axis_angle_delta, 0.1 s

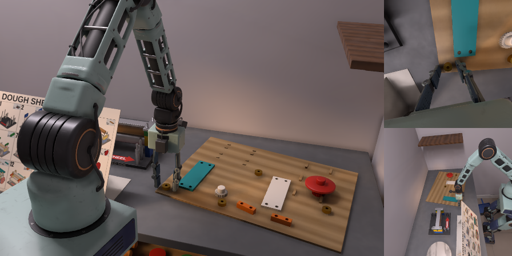R 463 53 835, -1 0 -100, 20 -98 -1, 46. Base. Camera -392 -474 1509, 80 41 -44, 47 -88 2

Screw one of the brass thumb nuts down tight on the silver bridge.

position: 0.0 0.0 -0.2; rotation: 0.25 -0.84 0.48 0.1
base: 0.0 0.0 0.0
